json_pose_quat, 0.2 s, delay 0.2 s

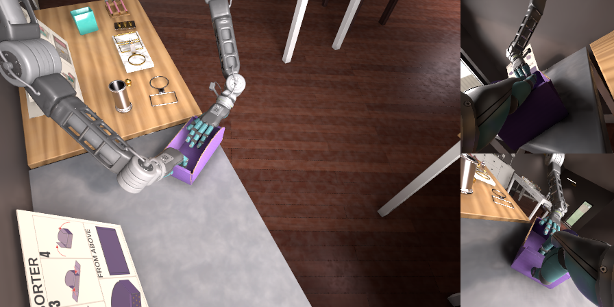R 436 -53 805, -8 15 -99, -45 87 17, 4, tips 16 40 122, 21 58 125, 4 60 124, -12 63 121. L 351 105 772, 20 -41 -89, -42 78 -46, 28, tips 51 -105 74, 27 -143 97, 4 -153 102, -17 -145 98. Base. Camera 924 -209 1607, -46 36 -81, 53 84 7
{"right": {"position": [0.436, -0.053, 0.805], "rotation": [0.018, 0.237, -0.968, -0.084], "gripper": 0.004, "thumb": [0.016, 0.040, 0.122], "index": [0.021, 0.058, 0.125], "middle": [0.004, 0.060, 0.124], "ring": [-0.012, 0.063, 0.121]}, "left": {"position": [0.351, 0.105, 0.772], "rotation": [0.049, -0.237, 0.943, -0.230], "gripper": 0.028, "thumb": [0.051, -0.105, 0.074], "index": [0.027, -0.143, 0.097], "middle": [0.004, -0.153, 0.102], "ring": [-0.017, -0.145, 0.098]}, "base": [0.000, 0.000, 0.000]}

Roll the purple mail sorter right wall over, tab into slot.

{"right": {"position": [0.434, -0.051, 0.803], "rotation": [-0.007, 0.238, -0.971, 0.000], "gripper": 0.000, "thumb": [0.019, 0.066, 0.109], "index": [0.020, 0.041, 0.118], "middle": [0.005, 0.052, 0.121], "ring": [-0.012, 0.060, 0.120]}, "left": {"position": [0.350, 0.105, 0.770], "rotation": [0.051, -0.237, 0.943, -0.228], "index": [0.027, -0.143, 0.096]}}
